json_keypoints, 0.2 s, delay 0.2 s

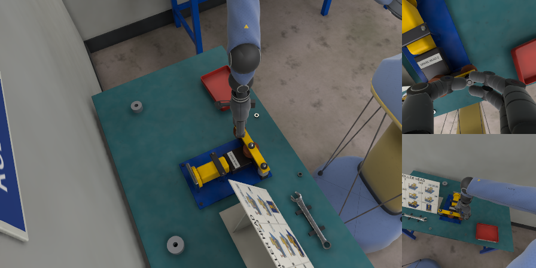R 627 -243 119, 0 0 -100, -38 -92 0, 3, tips 0 -16 158, 15 9 161, -15 10 160. Base. Camera 909 352 1182, -11 -50 -86, -93 35 -8
{"arm": {"points": [627.7, -243.4, 238.9, 631.9, -232.5, 118.9, 623.0, -253.9, 118.9], "thumb": [0.0, -15.8, 158.1], "index": [15.2, 9.4, 160.9], "middle": [-15.2, 10.2, 160.1]}, "base": [0.0, 0.0, 0.000]}

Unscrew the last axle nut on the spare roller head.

{"arm": {"points": [627.0, -242.8, 238.7, 622.8, -233.2, 118.7, 630.1, -251.9, 118.6], "thumb": [0.0, -10.2, 155.2], "index": [15.2, 0.7, 155.8], "middle": [-15.2, 4.3, 157.0]}, "base": [0.0, 0.1, 0.000]}
